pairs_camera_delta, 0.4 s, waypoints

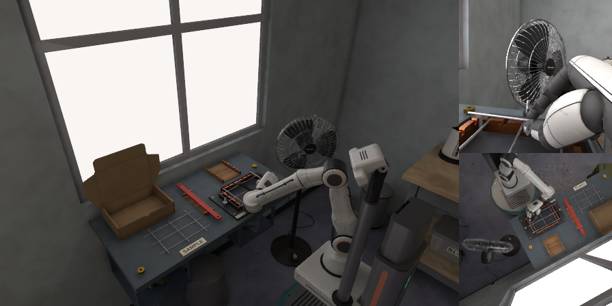R 201 159 1775, 3 12 99, 71 -70 6, 0, tips 21 56 176, 23 77 178, 9 64 89, -14 60 80, -31 59 72. Base. Camera 1101, 0 -86 -51

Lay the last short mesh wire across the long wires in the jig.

position x=+1 y=+11 z=+8 rotation rx=-0.3 ry=+0.3 rz=-0.4 thumb thumb_x=+1 thumb_y=+14 thumb_z=-5 index index_x=+2 index_y=-14 index_z=-5 middle middle_x=+0 middle_y=+0 middle_z=+0 ring ring_x=+0 ring_y=+0 ring_z=+0 little little_x=+1 little_y=+0 little_z=+0
